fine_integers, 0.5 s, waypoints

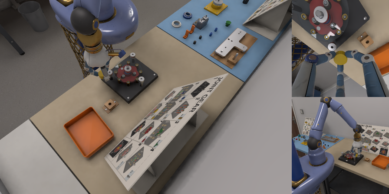R 337 -224 950, -1 1 -100, 27 -96 -2, 29, tips 0 -22 145, 20 11 146, -20 12 146. Base. Camera 736 -418 1517, -30 36 -88, 73 68 3
33718,-22434,95038,-30981,-4215,198,2931,0,-2182,14543,1966,1107,14574,-2035,1192,14569,0,0,0

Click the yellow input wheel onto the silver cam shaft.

37205,-13231,98267,-30741,-4422,335,1544,0,-501,13751,-234,-101,13372,157,-27,13367,-3,-3,-1
